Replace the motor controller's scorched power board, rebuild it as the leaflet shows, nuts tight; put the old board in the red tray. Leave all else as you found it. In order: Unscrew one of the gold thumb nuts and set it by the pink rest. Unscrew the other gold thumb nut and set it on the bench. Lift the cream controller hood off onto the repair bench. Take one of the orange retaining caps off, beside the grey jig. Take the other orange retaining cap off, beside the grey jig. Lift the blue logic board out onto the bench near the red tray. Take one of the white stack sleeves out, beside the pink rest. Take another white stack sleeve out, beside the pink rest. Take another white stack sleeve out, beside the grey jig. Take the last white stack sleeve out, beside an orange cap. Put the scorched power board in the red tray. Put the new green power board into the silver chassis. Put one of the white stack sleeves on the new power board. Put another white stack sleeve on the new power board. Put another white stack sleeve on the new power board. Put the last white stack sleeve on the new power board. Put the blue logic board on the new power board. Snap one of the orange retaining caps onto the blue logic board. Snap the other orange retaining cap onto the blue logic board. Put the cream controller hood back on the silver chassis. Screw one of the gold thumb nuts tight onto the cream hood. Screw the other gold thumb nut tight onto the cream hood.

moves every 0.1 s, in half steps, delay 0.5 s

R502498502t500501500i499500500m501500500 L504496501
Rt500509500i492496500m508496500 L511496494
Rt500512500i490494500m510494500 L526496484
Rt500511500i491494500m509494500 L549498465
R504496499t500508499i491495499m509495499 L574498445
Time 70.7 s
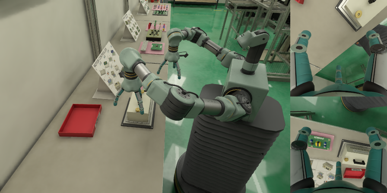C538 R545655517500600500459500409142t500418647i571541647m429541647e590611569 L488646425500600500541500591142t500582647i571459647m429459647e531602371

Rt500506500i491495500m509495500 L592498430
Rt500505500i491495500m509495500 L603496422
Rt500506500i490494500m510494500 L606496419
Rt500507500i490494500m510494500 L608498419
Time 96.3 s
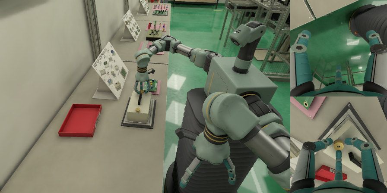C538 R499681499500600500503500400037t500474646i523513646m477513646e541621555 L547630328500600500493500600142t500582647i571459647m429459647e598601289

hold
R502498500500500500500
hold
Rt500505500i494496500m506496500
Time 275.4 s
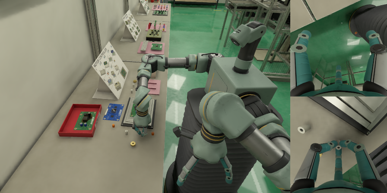C538 R500701425500600500599500488008t500488646i510505646m489506646e511628494 L546630329500600500495500600142t500582647i571459647m429459647e596601290

R509392555
R513414589
R517436615
R518450629
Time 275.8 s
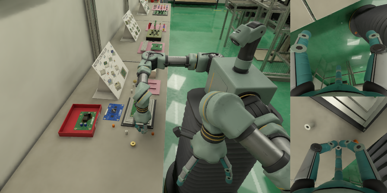C538 R500693426500600500599500488008t500488646i510505646m489506646e511623494 L546630329500600500495500600142t500582647i571459647m429459647e596601290

R518474621
R515514603502500500500
R512548571
R507562539
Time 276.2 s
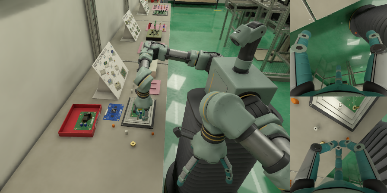C538 R501677435500600499599500488007t500488646i510505646m489506646e513611503 L546630329500600500495500600142t500582647i571459647m429459647e596601290

R503550516
hold
R502510502
hold
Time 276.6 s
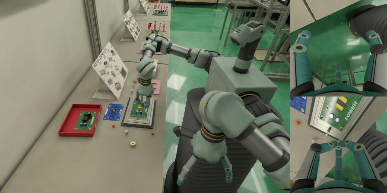C538 R504674455500600499599500488007t500488646i510505646m489506646e519608522 L546630329500600500495500600142t500582647i571459647m429459647e596601290

hold
Ri483494491
hold
R500502502498500500500
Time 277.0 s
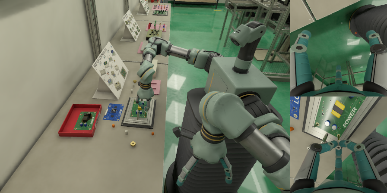C538 R504682458500600500599500488007t500488646i510505646m489506646e520613526 L545631329500600500495500600142t500582647i571459647m429459647e596601289

R500506502496500501500
R501510504
R503510504496500501500
R502512502
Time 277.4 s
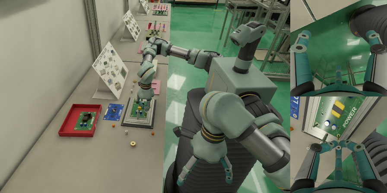C538 R504682458500600500599500488008t500488646i510505646m489506646e520614526 L546630329500600500495500600142t500582647i571459647m429459647e596601289

R502512502
R502512502
R502512502
R502510502
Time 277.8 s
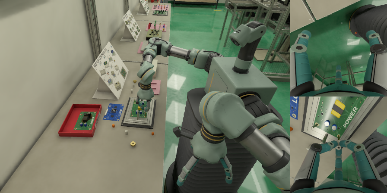C538 R504684458500600499599500488008t500488646i510505646m489506646e520615526 L546630329500600500495500600142t500582647i571459647m429459647e596601289

R502510502
R502510502i483494490m517489489
R502512502
R502512502
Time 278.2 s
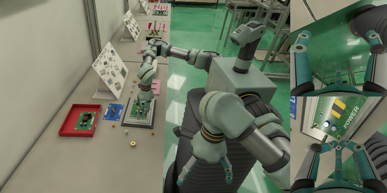C538 R504686458500600498599500488008t500488646i510505646m489506646e520616527 L546630329500600500495500600142t500582647i571459647m429459647e596601289

R502512502
R502512502
R502512502
R502512502
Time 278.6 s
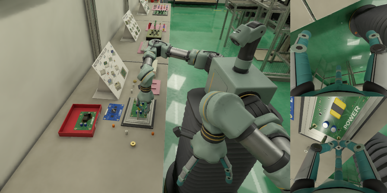C538 R504688458500600498599500488008t500488646i510505646m489506646e520618527 L546630329500600500495500600142t500582647i571459647m429459647e596601289

R502510502
R502510502
R500512502
R500512502
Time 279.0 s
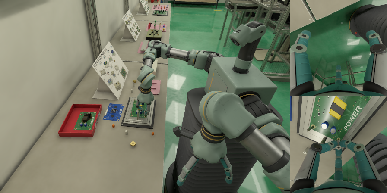C538 R504691458500600498599500488008t500488646i510505646m489506646e520619527 L546630329500600500495500600142t500582647i571459647m429459647e596601289

R502512502
hold
R502502502
hold
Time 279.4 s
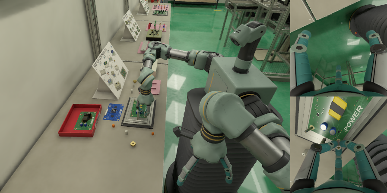C538 R504693458500600498599500488008t500488646i510505646m489506646e520621527 L546630329500600500495500600142t500582647i571459647m429459647e596601289

hold
Rt500506497i491497496m509495495
Rt500499500i499500500m501500500
Rt500498500i501501500m499501500
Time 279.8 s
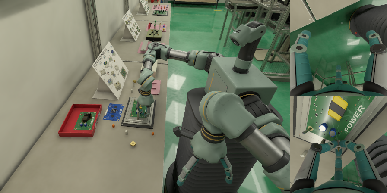C538 R504694458500600498599500488007t500488646i510505646m489506646e520622526 L546630329500600500495500600142t500582647i571459647m429459647e596601289

Rt500497500i502501500m498501500
Rt500497500i503502500m497501500
Rt500494500i506504500m494503500
Ri506504500m495503500
hold
Rt500498501
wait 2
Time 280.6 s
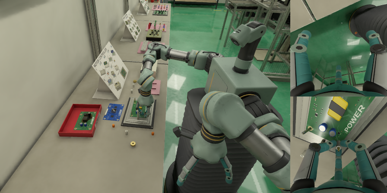C538 R504695458500600498599500488014t500485646i512507647m487507646e520622526 L546630329500600500495500600142t500582647i571459647m429459647e596601289

hold
R502492502
R502480502
R502458502
R502430502e502452498
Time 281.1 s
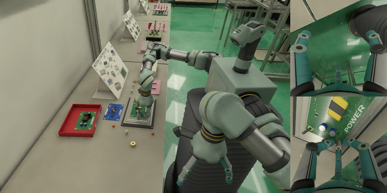C538 R504695458500600498599500488026t500479647i518511647m482510647e520622526 L546630329500600500495500600142t500582647i571459647m429459647e596601289

R500404500e503434495
R495382495
R478394475
R452430445502500500500
R430476419
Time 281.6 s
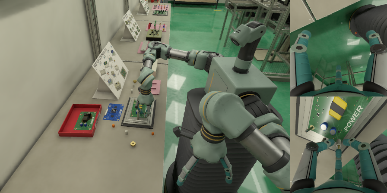C538 R504691458500600498599500488026t500479647i518511647m482510647e520621527 L546630329500600500495500600142t500582647i571459647m429459647e596601289

R415506403
R410522401
R412528401
R425544415500500502500
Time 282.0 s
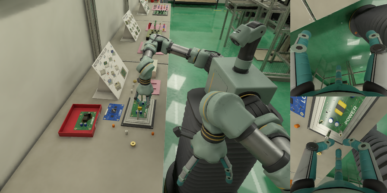C538 R502673455499600498599500488026t500479647i518511647m482510647e521609526 L546630329500600500495500600142t500582647i571459647m429459647e596601289

R443570437
R465588461
R483584483500500502500
R495560497
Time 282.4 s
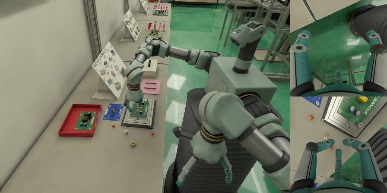C538 R488674439501600499599499488026t500479647i518511647m482510647e514608508 L545631329500600500495500600142t500582647i571459647m429459647e596601290

R500530502
hold
hold
hold
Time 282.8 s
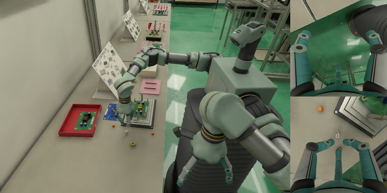C538 R478686428500600500599500488026t500479647i518511647m482510647e511615491 L546630329500600500495500600142t500582647i571459647m429459647e596601290

hold
hold
hold
R502510502
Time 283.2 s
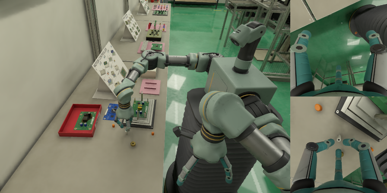C538 R477692428500600500599500488026t500479647i518511647m482510647e510620490 L546630329500600500495500600142t500582647i571459647m429459647e596601290

R502524502
R503538504
R503544504
R503540504
R502532502
R502520502
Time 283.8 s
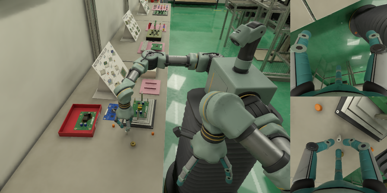C538 R477692428500600500599500488026t500479647i518511647m482510647e510620490 L546630329500600500495500600142t500582647i571459647m429459647e596601290

hold
hold
hold
Rt500505500i497498500m504498500
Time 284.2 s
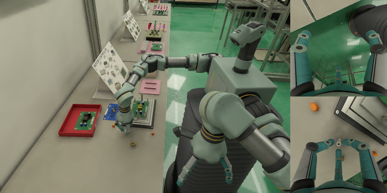C538 R477699428500600500599500488026t500479647i518511647m482510647e510625489 L546630329500600500495500600142t500582647i571459647m429459647e596601290

Rt500506500i496497500
Rt500506500i496497500m504498500
Rt500506500i496497500m504498500
Rt500506500i495498500m504498500
Rt500506500i495498500m504497500
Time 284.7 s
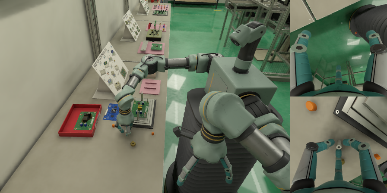C538 R477702428500600500599500488026t500479647i518511647m482510647e510627489 L546630329500600500495500600142t500582647i571459647m429459647e596601290

Rt500502500i497499500m505497500
Rt500505497i493496496m507496496
Rt500510494i487492492m513493492
Rt500515491i482489487m518490487
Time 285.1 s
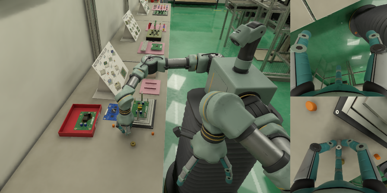C538 R477702428500600500599500488015t500486647i514508647m486508647e510627489 L546630329500600500495500600142t500582647i571459647m429459647e596601290

R502496502t500514492i482490488
R502486502m517491489
R502470502m516491490
R502444502
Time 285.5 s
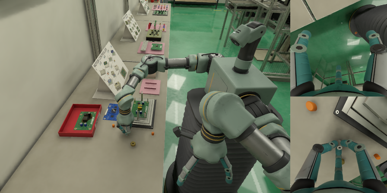C538 R477702428500600500599500488009t500489647i512507647m488507648e510626489 L546630329500600500495500600142t500582647i571459647m429459647e596601290

R503422504
R504400512
R506390523
R513400553
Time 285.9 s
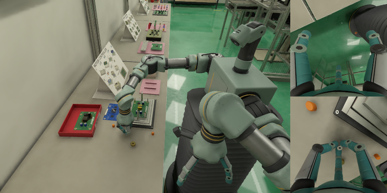C538 R477701428500600500599500487007t500490646i511506646m489506646e510626489 L546630329500600500495500600142t500582647i571459647m429459647e596601290

R517418580
R522438606
R521450616
R522466618
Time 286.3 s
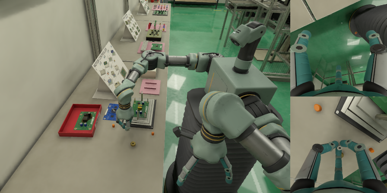C538 R477691429500600500599500487007t500490646i511506646m489506646e510619490 L546630329500600500495500600142t500582647i571459647m429459647e596601290

R521484612
R518526582
R510562549
R505578519
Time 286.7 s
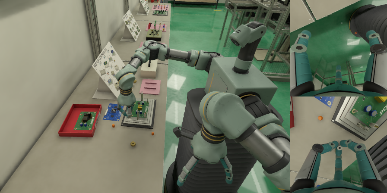C538 R480676439499600500599501488007t500490646i511506646m489506646e513609502 L546630329500600500495500600142t500582647i571459647m429459647e596601290

R501564508
R502538502t500513493m517492490
hold
hold
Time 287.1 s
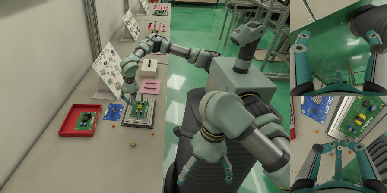C538 R483673458499600499599501487007t500490646i511506646m489506646e518606519 L546630329500600500495500600142t500582647i571459647m429459647e596601290

hold
hold
hold
R500500502
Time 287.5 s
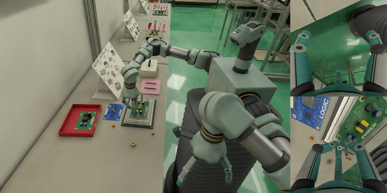C538 R483684460500600500599500487007t500490646i511506646m489506646e518613521 L545631329500600500495500600142t500582647i571459647m429459647e596601289

R498502502500498498500
R496506503499498496500
R498510502
R498512502
R500512502
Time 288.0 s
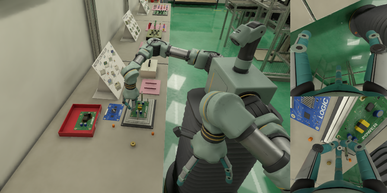C538 R483685460500600500599500488007t500490646i511506646m489506646e518614521 L546630329500600500495500600142t500582647i571459647m429459647e596601289

R501510504
R503510504
R503512504
R502512502
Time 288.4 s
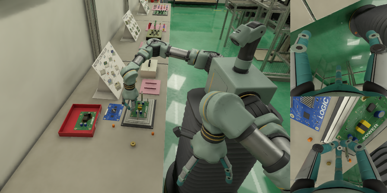C538 R483686460502600500599498488007t500490646i511506646m489506646e517615520 L546630329500600500495500600142t500582647i571459647m429459647e596601290

R500512502
R500512502
R500512502
R500512502
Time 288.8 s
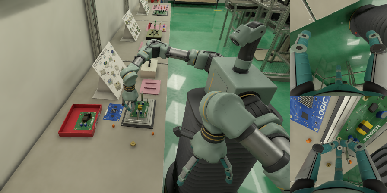C538 R483688460502600500599498488007t500491646i511506646m489506646e517616520 L546630329500600500495500600142t500582647i571459647m429459647e596601290

R500512502
R502512502
R502512502
R502512502
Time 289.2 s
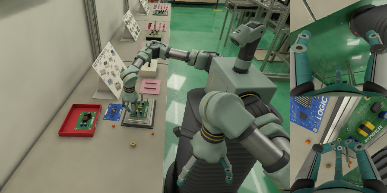C538 R483691460502600500599498488007t500491646i511506646m489506646e517617520 L546630329500600500495500600142t500582647i571459647m429459647e596601290

R500510502
hold
hold
hold
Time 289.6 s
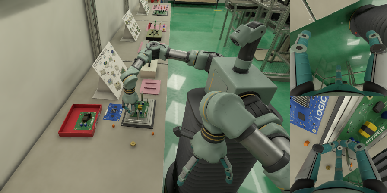C538 R482693460502600500599498488007t500491646i511506646m489507646e517619520 L546630329500600500495500600142t500582647i571459647m429459647e596601290

hold
Rt500509495i486492492m513494493
Rt500503499i495497498m505498498
Rt500499500i501500500m499500500
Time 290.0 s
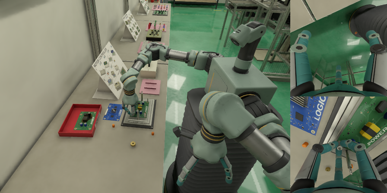C538 R482695460502600500599498488007t500491646i511506646m489507646e517620520 L546630329500600500495500600142t500582647i571459647m429459647e596601290

Rt500498500i502501500m498501500
Rt500497500i502501500m497501500
Rt500496500i503502500m497502500
Rt500491500i506504500m494503500
R504496501i504503500m496502500
Ri502501500
hold
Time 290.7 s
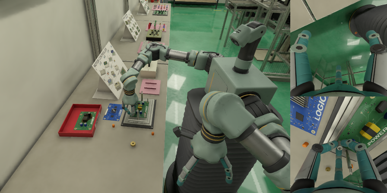C538 R482695460502600500599498488011t500489646i513507647m488508647e517620520 L546630329500600500495500600142t500582647i571459647m429459647e596601290

hold
hold
R503496504
R503486504
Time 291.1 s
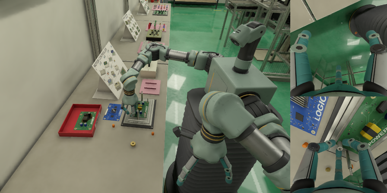C538 R482695460502600500599498488024t500481646i518510647m483510646e517620520 L546630329500600500495500600142t500582647i571459647m429459647e596601290

R502472502
R502448502
R502426502
R501400506
R503388516
R502410550
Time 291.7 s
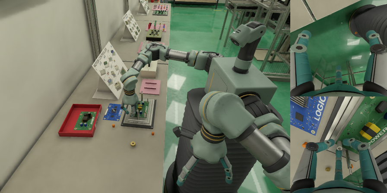C538 R482695460502600500599498488025t500479646i518510647m482511647e517620520 L546630329500600500495500600142t500582647i571459647m429459647e596601290

R502448587
R501486617
R499508630
R500518632
